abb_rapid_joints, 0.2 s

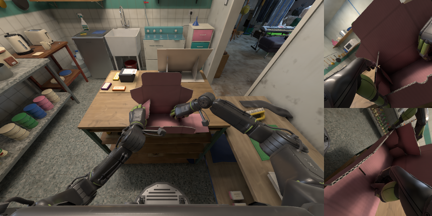R joints 52 39 -61 94 75 -59 -58, 508 -117 17, 34 -6 -94, -5 100 -8, 14, tips 14 43 122, 23 54 119, 4 90 125, -13 91 122, -27 83 109. L joints 13 17 -42 131 -27 -85 46, 446 100 91, 46 4 -89, -88 -8 -46, 96, tips 15 13 123, 19 -108 123, 4 -106 125, -13 -107 121, -28 -105 102. Torso joints 447. Base. Head 0 48. Camera 94 1 565, 67 0 -74, 0 -100 0
T_ROB_R: MoveAbsJ [51.5,39.2,-61.1,93.6,75.4,-59.3,-57.6], vmax, fine, tool0;
T_ROB_R: g_MoveTo 14.1;
T_ROB_R: Set_thumb [13.5,43.0,122.3];
T_ROB_R: Set_index [23.2,54.1,119.1];
T_ROB_R: Set_middle [4.2,90.0,124.9];
T_ROB_R: Set_ring [-12.5,90.7,121.9];
T_ROB_R: Set_little [-27.2,83.1,109.3];
T_ROB_L: MoveAbsJ [12.7,17.3,-42.1,130.5,-26.7,-84.6,46.3], vmax, fine, tool0;
T_ROB_L: g_MoveTo 96.0;
T_ROB_L: Set_thumb [14.5,13.0,122.7];
T_ROB_L: Set_index [19.5,-107.7,123.3];
T_ROB_L: Set_middle [4.4,-106.3,125.3];
T_ROB_L: Set_ring [-12.5,-106.7,121.4];
T_ROB_L: Set_little [-28.3,-104.8,102.0];
Set_torso [447.0];
Set_base [0.0,0.0,0.0];
Set_head [0.0,48.0];

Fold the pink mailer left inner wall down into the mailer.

T_ROB_R: MoveAbsJ [51.2,38.1,-62.4,91.3,74.4,-59.6,-58.3], vmax, fine, tool0;
T_ROB_R: g_MoveTo 0.0;
T_ROB_R: Set_thumb [18.0,63.9,112.8];
T_ROB_R: Set_index [20.9,42.9,114.6];
T_ROB_R: Set_middle [4.9,96.7,126.7];
T_ROB_R: Set_ring [-12.5,90.9,121.9];
T_ROB_R: Set_little [-27.3,83.6,109.3];
T_ROB_L: MoveAbsJ [15.9,17.9,-38.9,129.2,-14.5,-86.1,41.9], vmax, fine, tool0;
T_ROB_L: Set_thumb [15.2,11.4,123.5];
T_ROB_L: Set_index [21.0,-106.4,124.4];
T_ROB_L: Set_middle [4.4,-106.0,125.2];
T_ROB_L: Set_ring [-12.5,-106.4,121.3];
T_ROB_L: Set_little [-27.7,-104.1,102.2];
Set_torso [445.0];
Set_base [-0.1,0.2,0.0];
